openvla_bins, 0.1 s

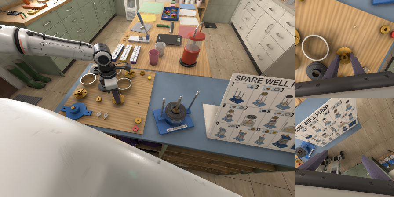R 481 60 152, 0 58 81, 62 64 -45, 128. L -163 -6 620, 0 59 81, 28 78 -56, 39. Base. Head 23 54. Camera 1359, 0 -58 -81

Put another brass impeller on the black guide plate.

128 128 128 128 128 128 255 128 128 128 128 128 128 26 128 128 128 128 128
